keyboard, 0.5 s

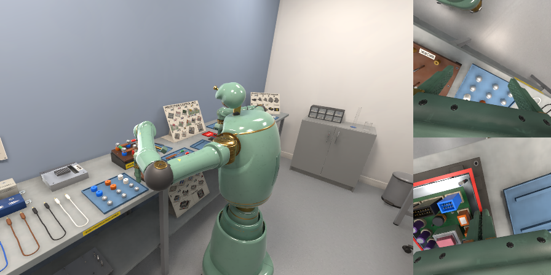R 145 581 1499, -3 100 -4, -61 -5 -79, 4. L -245 504 779, 0 100 0, -36 0 -93, 110. Base. Camera 627, 2 37 93, 100 -7 0

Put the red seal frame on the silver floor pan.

R> f3 x4
